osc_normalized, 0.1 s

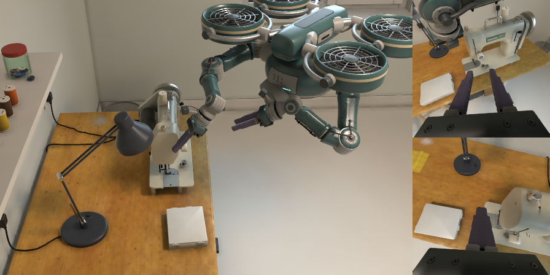R 535 -168 241, 53 -37 -77, -57 -82 0, 0. L 335 -48 302, 40 -76 -52, -89 -46 0, 34. Camera 1572 931 1396, -60 -54 -59, -68 74 0

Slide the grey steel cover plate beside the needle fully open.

[0.000, 0.000, -0.050, 0.000, 0.000, 0.000, 1.00, 0.000, 0.001, -0.048, 0.000, 0.000, 0.000, 0.14]
